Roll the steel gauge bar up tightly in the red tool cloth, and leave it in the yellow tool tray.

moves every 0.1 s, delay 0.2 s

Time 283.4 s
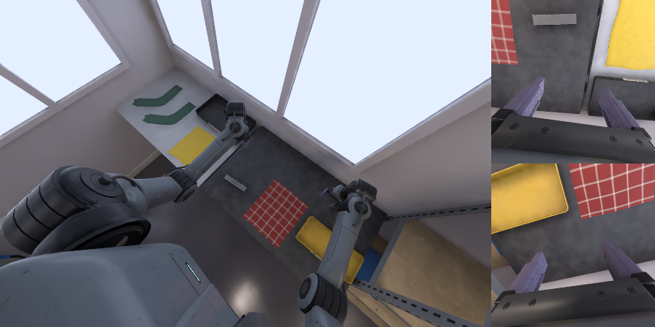C568 R602701285500600500430500572094e551636211 L493688359500600500430500572094e444646289

B503492511
hold
hold
hold
hold
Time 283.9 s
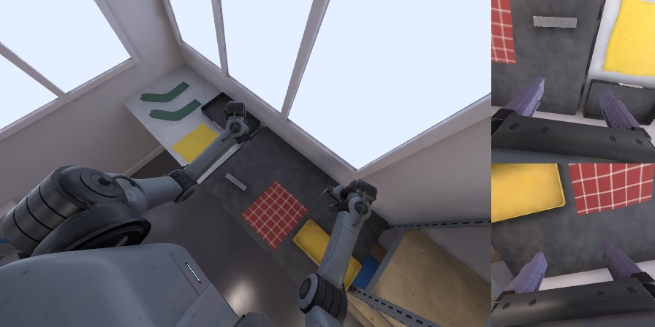C568 R602701285500600500430500572094e551636211 L493688359500600500430500572094e444646289

hold
R502500499498496489460 L500501498504504496468
R504500498497491478460 L500502495508508493500
R501504496498487477460 L499505491509511492500
R501505499500485480500 L499505491509513492500
R500507501502483482460 L499506490510515493500
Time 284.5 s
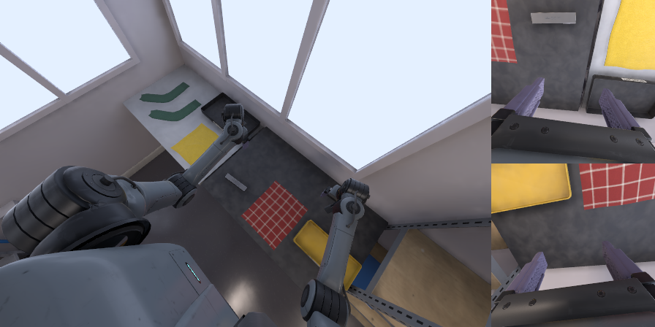C568 R603702284521598498426517565094e554639202 L493688358507599507436499577088e444649279

R498508501504481485468 L498508489512516494500
R495508500506479489500 L498508487512517495500
R495506501507478493500 L498505489510514497500
R497503501505486497500 L498503495505507499500
hold
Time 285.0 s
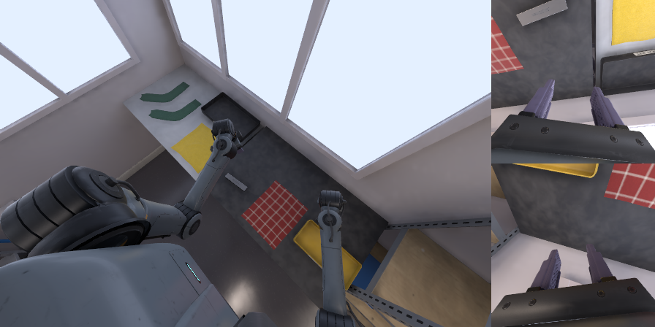C568 R602705285545587517415537538045e560641186 L492692352524595522461489592062e453650254

hold
R499500500500500500500
L500500499
R500500500
hold
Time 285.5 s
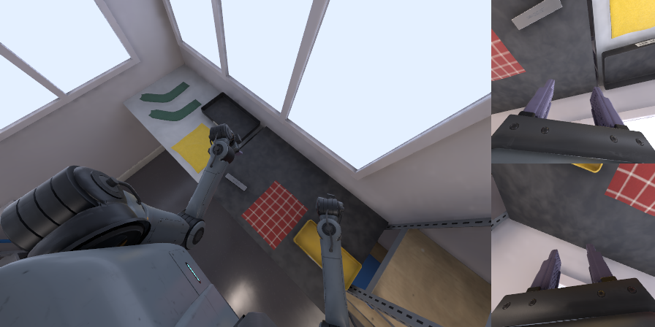C568 R601706285545586524413537532045e560642184 L491692351525594524465486593062e454650253

hold
Le493501497
hold
Le493501497
hold
hold
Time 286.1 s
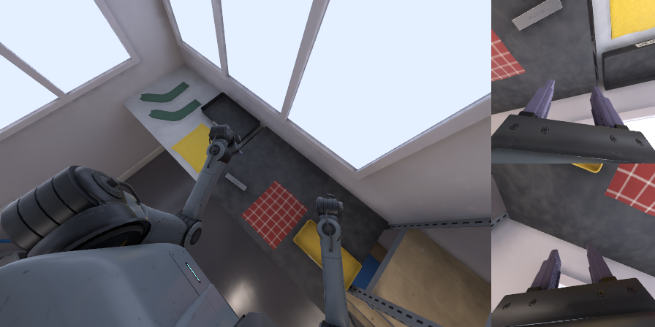C568 R601706285545586524413537532045e560642184 L491692351524594524465486592062e451650252

Le496501501
hold
Le495501503
Le496501505
Le494501509
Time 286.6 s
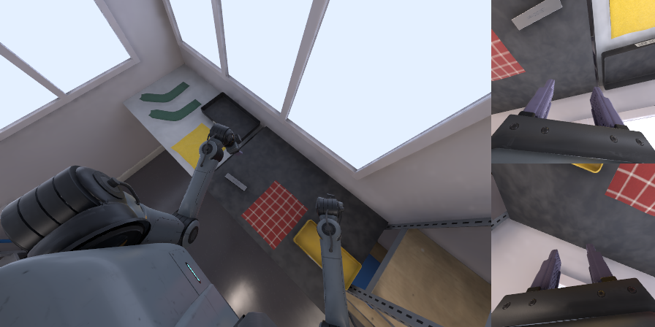C567 R601706285545586524413537532045e560642184 L491692351524594524464486592062e449651253

Le491502513
Le489502517
Re509495500 Le489502518
R500500501e517491500 Le489502518
Re520489501 Le488502518
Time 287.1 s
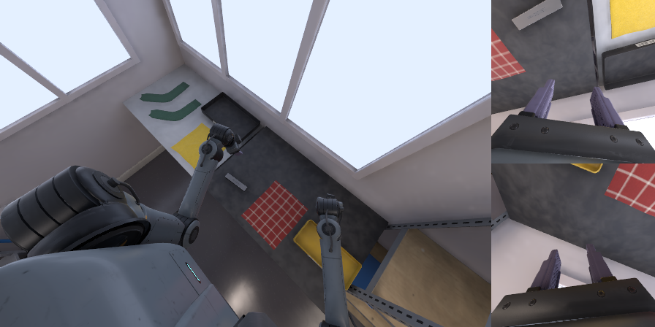C568 R601706285545586524413537532045e562641184 L491692351525594524464486592062e449651253

Re519488502 Le488502518
Re519487503 Le488502518
Re518487504 Le488502518
Re517486506 Le488502518
Re517485508 Le488502518
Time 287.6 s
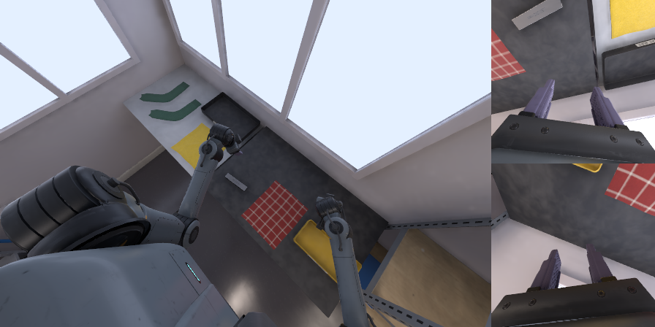C568 R601706285546586524413537532045e573634186 L491692351525594524464486592062e449651253

Re517483509 Le488502518
Re516482510 Le489502518
Re515481512 Le489502518
Re515480513 Le489502518
Re514480514 Le489502518
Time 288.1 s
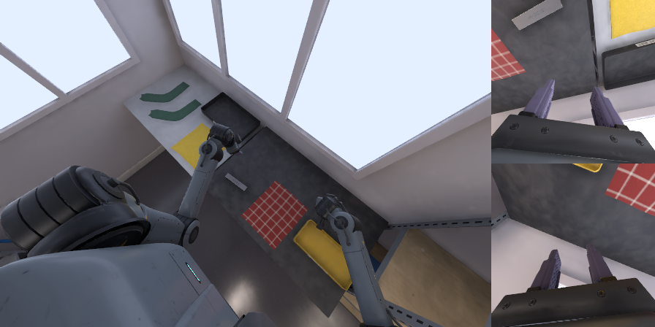C568 R601706285545586524413537532045e582625191 L491692351525594524464486592062e449651253

Re512479515 Le489502518
Re511478516 Le489502518
Re510477517 Le489502518
Re508477518 Le489502518
R499499500499498501500e506481514 L499500501505501501500e468504519
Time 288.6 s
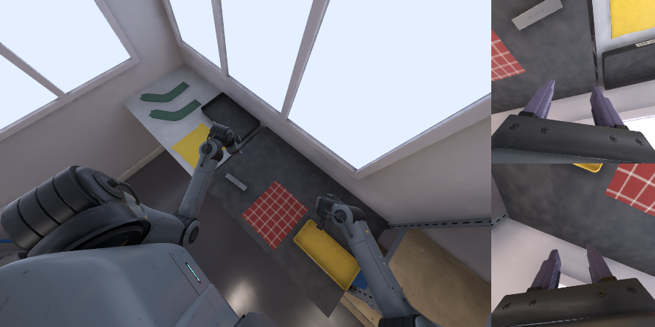C568 R601706285545586524413537532045e588613199 L491692351525594524464486592062e449651253

R498498500498496501500e504488506 L498499502513503503500
R496498500498495502500 L496500500518505504500
R495496500497493503500 L497505495517507502500
R499493499496491503500 L502507495517508500500
R497491499496489503500 L500509493517510499500
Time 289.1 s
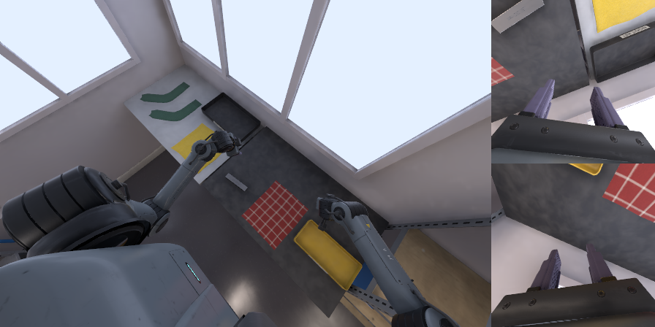C568 R600705285541588524410536524045e591606203 L490693352522588543471464589062e414648266

R494491499496488503500 L498511491515511498500
R495489498495487504500 L499511489510512496500
R495488498494486505500 L499510489506513494500
R493487499494486505500 L499508488501514495500
R493486498494485504500e507484501 L499505486496515498500
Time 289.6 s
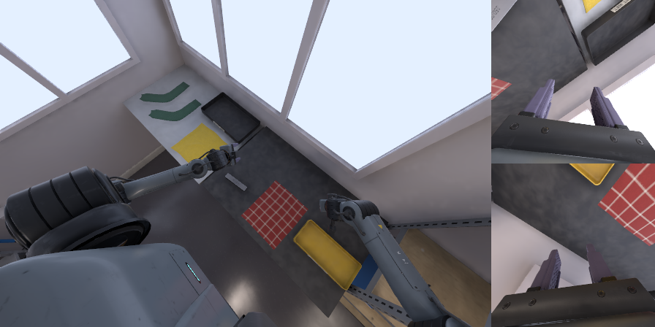C568 R597699284529593525405530498045e595601201 L490698347537574556487445582062e391636276

R494484498495485504500 L499500485492516499500
R493485497494485505500 L498497484487517500500
R492486497494485505500 L497492483484518501500
R493486499494485505500 L497486483484518502500e497482536
R494487498494485505500 L496482483486517504500
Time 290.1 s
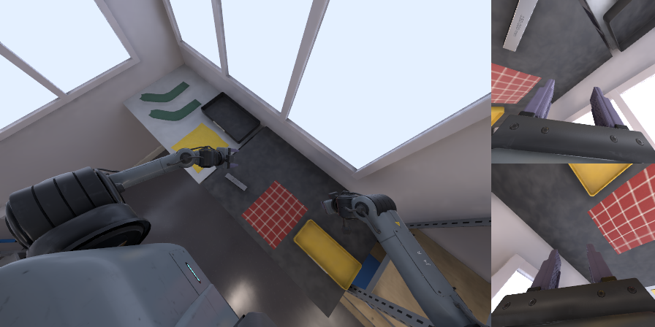C568 R593691283514597521407520468045e598593202 L489697338552581528512460591062e385628284

R494488497494485504500 L495478485489516507500
R495489497494486504500 L495477486492515510500
R495490497495487504500 L494477488496514514500
R496490497495488504500 L493479489499512518500e524483542
R496491498496490503500 L493481491501510520500e531481545
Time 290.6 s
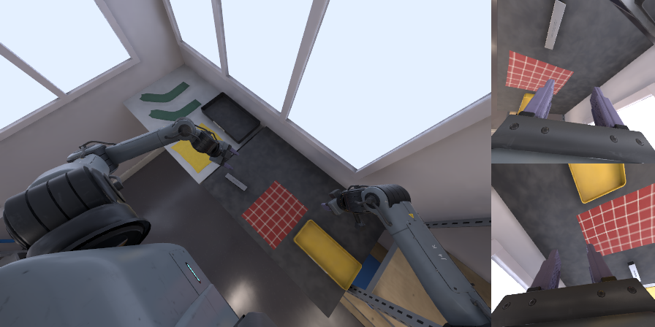C567 R590684281501599512419508442045e598588205 L487686330542591499543481588062e388619304

R497493499497492502500 L494486496502508518500e532480541
R498496499498495502500 L496492499502505514500e527478535
R499498499498497501500e499494504 L497496500502503512500e523474531
R499498499499498501500 L497497499502502511500e523472529
R499497500499498501500 L497497499502502510500e524470527
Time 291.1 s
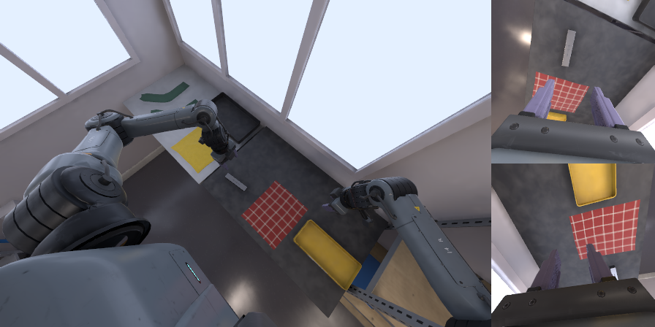C568 R589681280496600506427502432045e597585208 L484680327514599498558494582062e403607325

R499498499499497501500 L496497499502502510500e525471524
L496498501501502507500e517480515
L498499500500501503500
hold
hold
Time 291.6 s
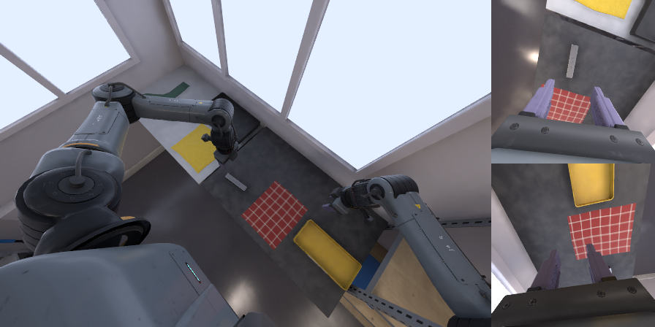C568 R588680280495600505429500429045e597584209 L482679327500600501560500580062e412596334

hold
R500502500 L501502500
R500506500e500502502 L500506500e500506500
R500511500e500508502 L500511500e499511500
R500515500e500515501 L500516500e499516500
R500520500e500519501 L500520500e500518500
